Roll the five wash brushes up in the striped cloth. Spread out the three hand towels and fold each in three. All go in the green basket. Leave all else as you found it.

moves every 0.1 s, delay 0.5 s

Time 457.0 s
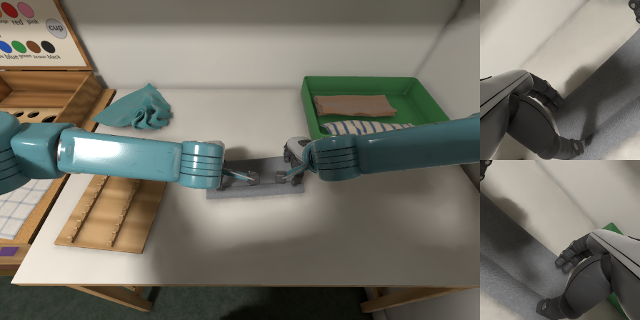C552 R534622332500600505493495600056t515511625i521582625m504583626e601546288 L487622328500600505507505400057t515489624i521417625m504417625e417560294 E500552

R501501495t500505500i500497500 L500500495t500495500i500503500
R500500495t501510499i500494499m500497499 L500500495t501489499i500506499m500503499
R500500495t501515498i500491499m500494499 L500500495t501484498i500510499m500506499
R500500495t501513498i500491499m500493499 L501500495t501486498i500509499m500506499
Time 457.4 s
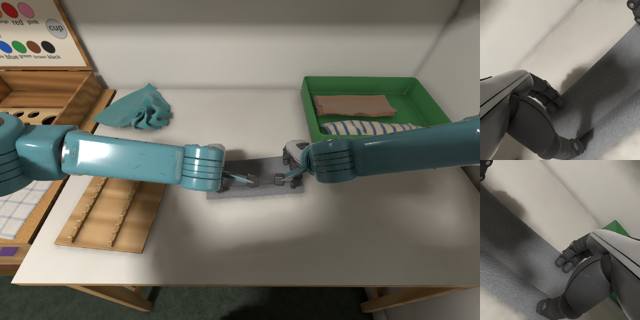C552 R534625332500600504493496600056t515511625i521582625m504583626e601548288 L487625329499600504506504400056t515489624i521417625m504417625e418561294 E500552

R501501496t500507499i500495500 L501500496t500493499m500505500
R501501496t500502500m500496500 L501500496t500499500m500503500
R500500495t499497501i500501500m500499500 L500500495t499504501i500499501
R500500495t499493501i500503500m500501500 L500501495t499508501i500496501m500499500
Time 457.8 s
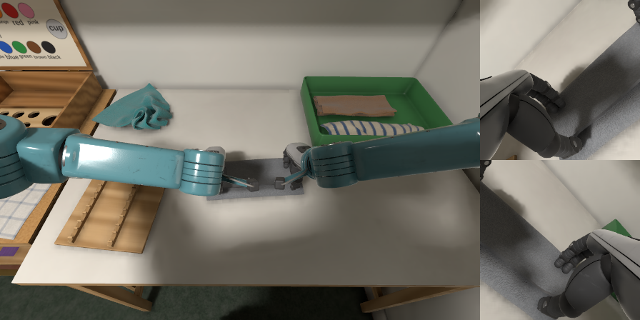C552 R534626330500600504493496600048t515516624i521579625m504581625e601548288 L488625327500600504507504400048t515483624i521421625m504419625e418562293 E500552

R500500495t499491501i500504500m500502500 L500501495t499510501i500495501m500498501
R501500495i500503501m500502501 L500500495
R500497496501500500500t500494501i500504501m500503501 L500496496t500508501i500496500m500497501
R500493498 L500493498501500500500t500507501i500498500m500498500
